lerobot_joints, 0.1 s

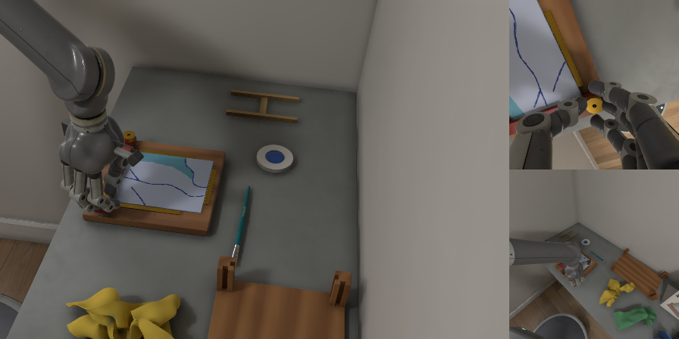R joints -58 31 -76 123 21 64 81, 482 -41 65, 0 0 -100, -75 -66 0, 21, tips 0 -23 176, 30 0 176, 0 22 178, -30 5 177. Torso joints 630. Base. Camera 474 -864 905, 26 67 -69, 95 -30 6
{"j1.pos": -57.8, "j2.pos": 31.2, "j3.pos": -75.6, "j4.pos": 123.0, "j5.pos": 20.6, "j6.pos": 64.3, "j7.pos": 81.4, "grip.pos": 14, "thumb_x.pos": 0.0, "thumb_y.pos": -22.7, "thumb_z.pos": 175.9, "index_x.pos": 30.3, "index_y.pos": 0.5, "index_z.pos": 175.9, "middle_x.pos": 0.0, "middle_y.pos": 21.9, "middle_z.pos": 178.4, "ring_x.pos": -30.3, "ring_y.pos": 5.3, "ring_z.pos": 176.7, "t1.pos": 630.0, "forward.pos": 0.0, "left.pos": 0.0, "turn_left.pos": 0.0}

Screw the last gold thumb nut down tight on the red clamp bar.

{"j1.pos": -60.1, "j2.pos": 38.8, "j3.pos": -81.6, "j4.pos": 123.0, "j5.pos": 26.5, "j6.pos": 70.2, "j7.pos": 100.6, "grip.pos": 4, "thumb_x.pos": 0.0, "thumb_y.pos": -16.8, "thumb_z.pos": 173.7, "index_x.pos": 30.3, "index_y.pos": 0.6, "index_z.pos": 175.8, "middle_x.pos": 0.0, "middle_y.pos": 12.5, "middle_z.pos": 175.5, "ring_x.pos": -30.3, "ring_y.pos": 5.9, "ring_z.pos": 176.8, "t1.pos": 630.1, "forward.pos": 0.0, "left.pos": 0.0, "turn_left.pos": 0.0}
